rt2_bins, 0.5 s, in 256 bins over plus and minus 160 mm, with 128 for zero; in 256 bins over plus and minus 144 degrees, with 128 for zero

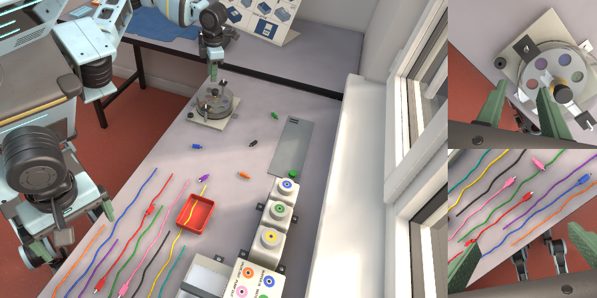R 498 9 199, 0 0 -100, 0 -100 0, 110. L 158 629 116, 0 0 -100, 89 -45 0, 38. Base. Camera 858 3 732, -48 49 -73, 67 74 6

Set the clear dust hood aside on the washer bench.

0 128 128 128 128 128 128 0 166 107 129 128 128 98 168 128 128 128
